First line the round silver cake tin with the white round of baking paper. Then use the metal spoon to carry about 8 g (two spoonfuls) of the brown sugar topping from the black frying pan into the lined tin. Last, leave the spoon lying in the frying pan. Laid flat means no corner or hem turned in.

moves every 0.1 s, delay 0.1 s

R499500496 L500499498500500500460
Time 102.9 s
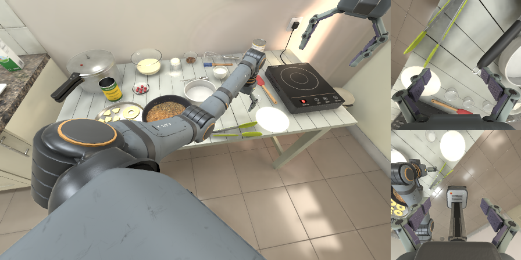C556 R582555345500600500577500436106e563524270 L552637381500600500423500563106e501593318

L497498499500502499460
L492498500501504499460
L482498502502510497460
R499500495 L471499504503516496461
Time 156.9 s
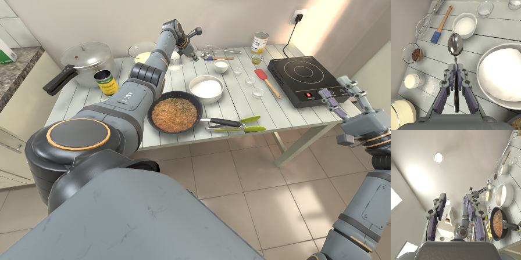C556 R599577336458475588489597522042e572616227 L500620449541579546546526415006e465575342

R476534500493481492461 L478499448495522506500
R474539500492478491500 L476499442494525507500
R473540500492477490500 L476499440494526508500
R473542500491477490500 L477499440494527508500
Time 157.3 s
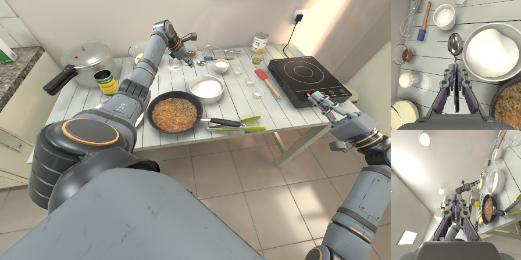C556 R592587337440485579494599514000e574614230 L494620434544583533525525406006e452585337

R473542500491477490500 L478500440493527508500
R473542500491477490500 L479500441493527507500
R473541500491477490500 L480500441493527508500
R473541500491477490500 L481500441493527508500
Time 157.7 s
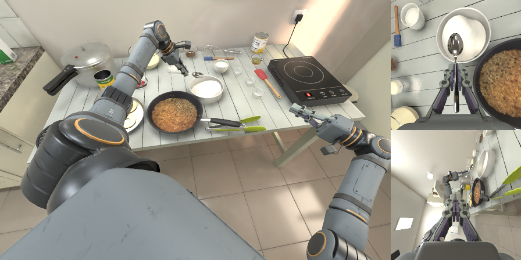C556 R584601337422499562502600504000e576609238 L487620417543589516496520402006e438588332

R471540501492478491500 L482500441493527508500
R468539502493480492500 L483501441493526508500
R461538505494484493500 L484501441493526507500
R455536508495488494500 L485501442493525507500
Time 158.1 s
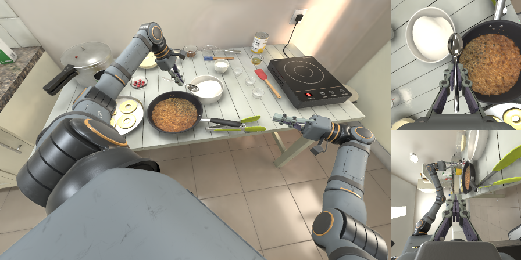C556 R575614338410510542510599498000e577600248 L482621399538593499467512406006e427585328

R450533512 L487501447494523506500
R449529514498496497500 L489500454495520506500
R453523514 L492500465496515504500
R460519512 L495499475497510503500
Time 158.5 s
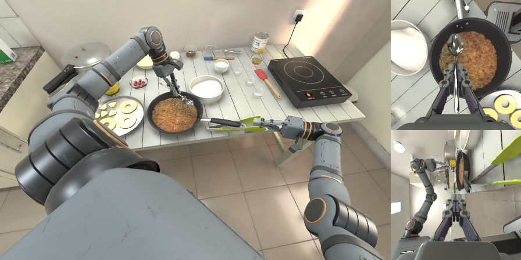C556 R560624343407515534514599495000e573595254 L478622384529595486446504416006e417579325

R471516509499500498500 L497499485
R481514505499500497500 L498498492499503501500
R491513502499500496500
R499512499499501495500
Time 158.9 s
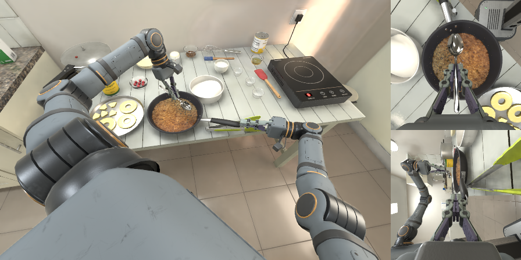C556 R551630346407517533516599494000e569595257 L478622379526595482440501420006e415576324

R502512497498501494500
R502513497498500494500
R502512497498500495500
R501510498498500495500 L499499498
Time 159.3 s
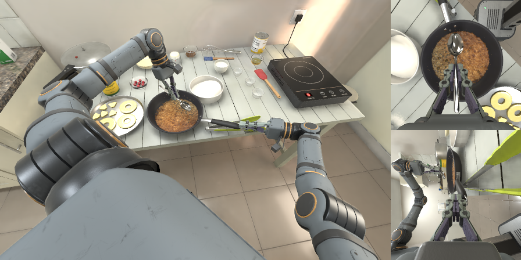C556 R551634346409523533522597493000e568594258 L477622379526595482440501420006e415576324

R501510497498500495500
R500509497498500495500
R500508497498500496500
R500506497
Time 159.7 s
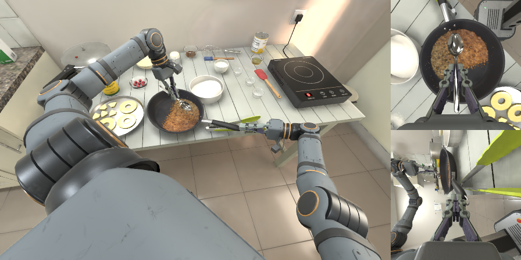C556 R552637346410528533527596491000e569593258 L477622379526595482440501420006e414576324

R499504498499500498500
R499502498
R499501498
hold
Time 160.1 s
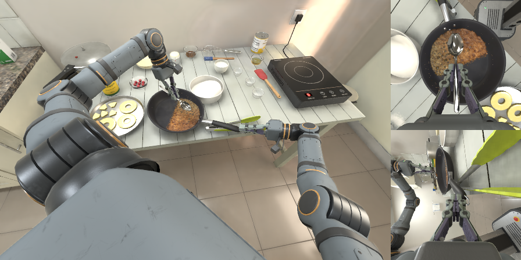C556 R552639346410531532529595490000e569593259 L477622379526595482440501420006e414576324

hold
hold
hold
hold
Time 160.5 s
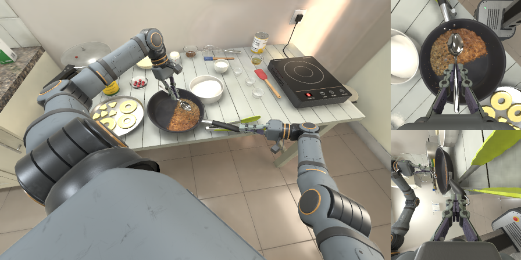C556 R552639346411531532529595490000e570592259 L477622379526595482440501420006e414576324

L499499499
hold
hold
L499499499
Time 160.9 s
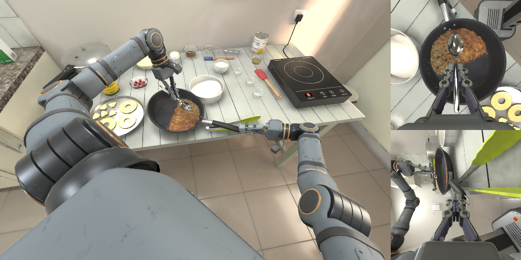C556 R552639346411531532529595490000e570592259 L477622380526595482440501420006e415576324

hold
hold
hold
L500503498
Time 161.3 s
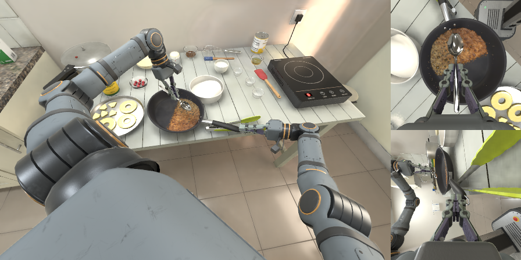C556 R552639346411531532529595490000e570592259 L477622380526595482440501420006e415576324

L501508497501500501500
L502518497502500502500
L502526496503500503500
L503533496503499504500
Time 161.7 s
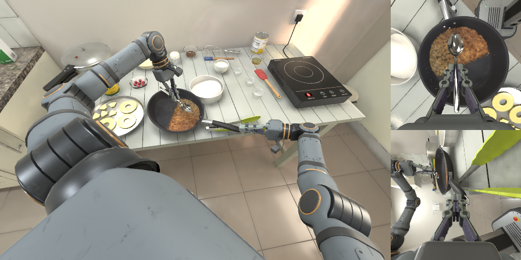C556 R552639346411531532529595490000e570592259 L478626379525595483440501420006e415578324

L503535495503499504500
L504532495
L504527495501500501500
L504519495499500498500
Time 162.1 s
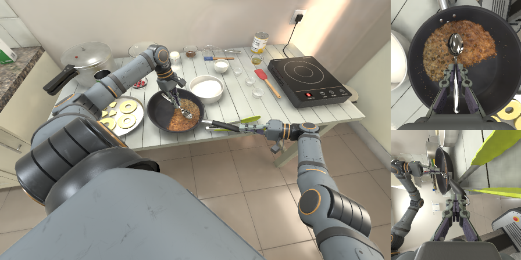C556 R552639346411531532529595490000e570592259 L479636378521597485440501420006e418585322

L504512496498500496500
L504507496497500495500
L504504496496500494500
L504504495496500494500
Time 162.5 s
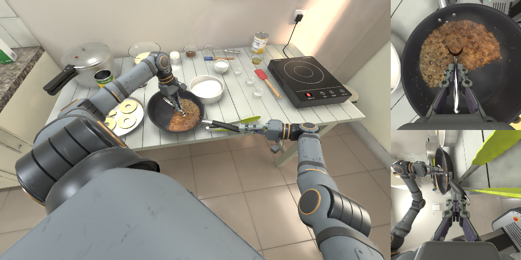C556 R552639346411531532529595490000e570592259 L480641378525595483440501420006e419589320

L504504495496500494500
L503504495495500493500
L502502497493500491500
L500496498491500488500
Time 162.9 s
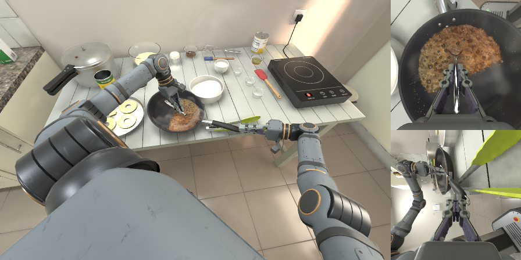C556 R552639346410531532529595490000e570592259 L481643376531592478440501420006e420590320

L498488500490500485500
L497479500490500485500
L497471501492500488500
L498464500494500492500
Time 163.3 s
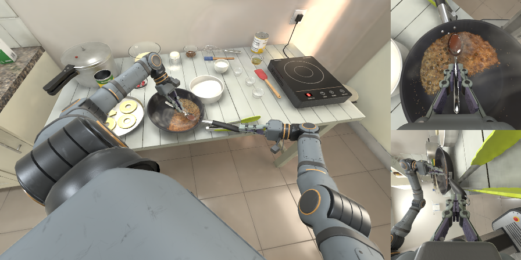C556 R552639346410531532529595490000e570592259 L481639377544584469440502420006e420589321

L499460499
L500461498
L500465497
L500473498
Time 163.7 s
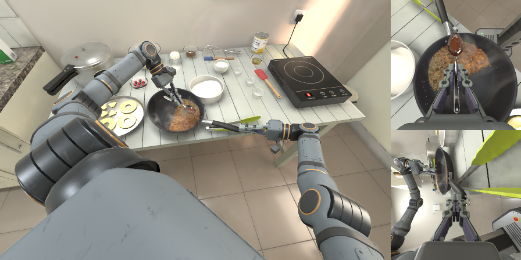C556 R552639346410531532529595490000e570592259 L481628377548581466440501420006e418583323

L500481498
hold
L499494498
hold
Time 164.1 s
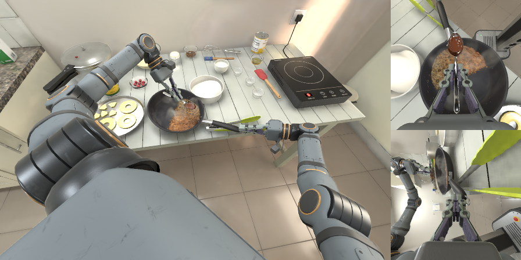C556 R552639346410531532529595490000e570592259 L481623377548580465440501420006e417580324

hold
hold
L500499498
hold
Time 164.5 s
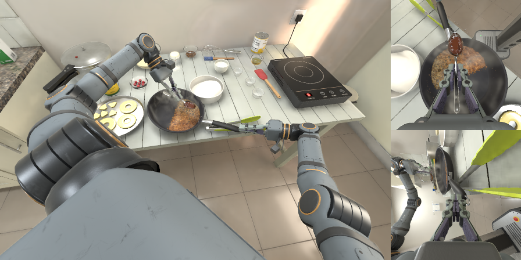C556 R552639346410531532529595490000e570592259 L481622377549580465440501420006e416579324

hold
hold
hold
hold
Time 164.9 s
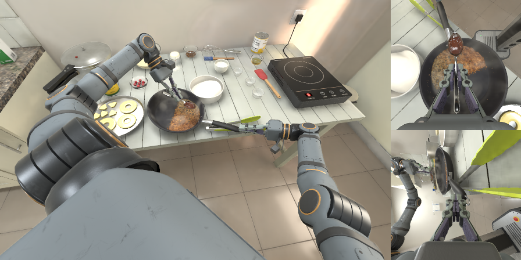C556 R552639346410531532529595490000e570592259 L481622377548580465440501420006e416579324

hold
hold
hold
hold
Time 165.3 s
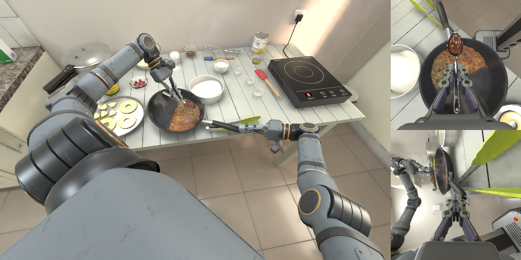C556 R552639346410531532529595490000e570592259 L481622377549580465440501420006e416579324

hold
hold
hold
hold
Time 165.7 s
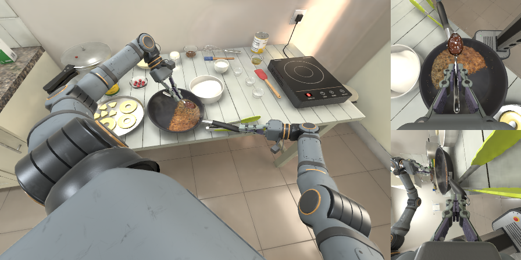C556 R552639346410531532529595490000e570592259 L481622377549580465440501420006e416579324

hold
hold
hold
hold
